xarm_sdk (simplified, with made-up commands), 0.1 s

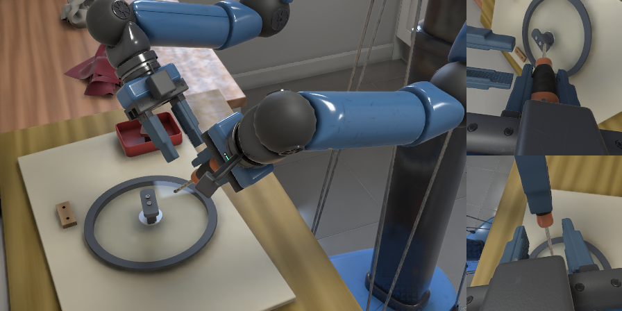R 521 -104 234, -1 70 -71, 100 1 -1, 44. L 521 -45 219, -1 -67 -74, -1 74 -67, 29. Base. Camera 972 492 801, -54 -57 -62, -72 69 -1
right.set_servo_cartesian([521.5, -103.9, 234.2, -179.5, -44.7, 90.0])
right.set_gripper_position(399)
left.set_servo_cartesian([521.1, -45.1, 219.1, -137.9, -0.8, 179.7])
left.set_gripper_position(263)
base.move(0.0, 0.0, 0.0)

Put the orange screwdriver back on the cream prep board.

right.set_servo_cartesian([521.4, -104.2, 233.8, -179.5, -44.7, 90.0])
left.set_servo_cartesian([521.2, -45.2, 219.4, -137.9, -0.9, 179.7])
left.set_gripper_position(176)
